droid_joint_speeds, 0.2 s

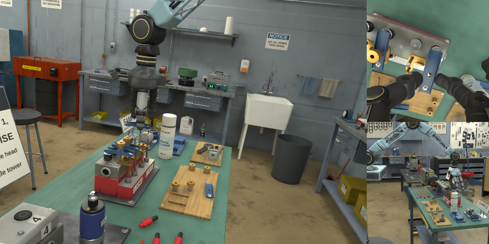R joints 4 48 3 86 -2 47 60, 821 -33 176, 0 1 -100, 48 -88 -1, 17, tips 0 -20 175, 30 94 176, 0 20 177, -30 94 176. Torso joints 567. Camera 392 674 415, 36 -89 -27, -91 -40 12

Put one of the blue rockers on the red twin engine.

[-0.01, 0.01, -0.04, 0.02, 0.04, -0.02, 0.11, 0.98, 0.000, 0.000, 0.000, 0.000, 0.000, 0.000, 0.000, 0.000, 0.000, 0.000, 0.000, 0.000, 0.000]
